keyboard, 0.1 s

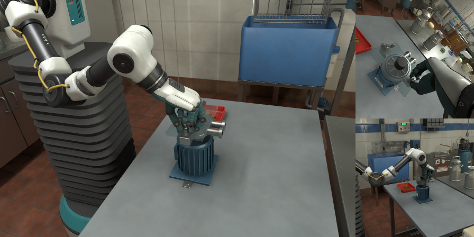R -4 364 537, 0 100 0, 100 0 1, 7, tips 13 36 123, 24 56 125, 6 61 125, -10 40 59, -21 39 53. Base. Camera 552, -3 53 85, 100 6 0

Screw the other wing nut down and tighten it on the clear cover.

> e8 x7
